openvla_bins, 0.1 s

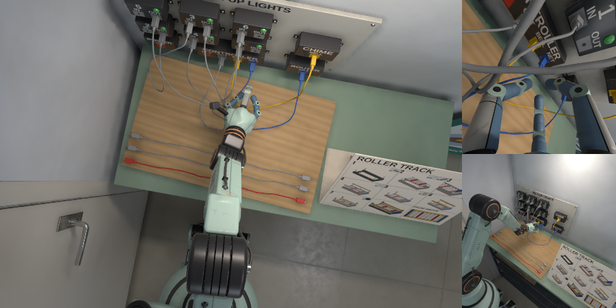R 51 -180 1028, 25 -79 56, 90 -3 -44, 26, tips 0 -21 146, 17 10 147, -18 11 146. Base. Camera 2015, 2 -8 -100

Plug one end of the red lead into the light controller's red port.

127 142 125 127 128 141 46 128 128 128 128 128 128 128 128 128 128 128 128
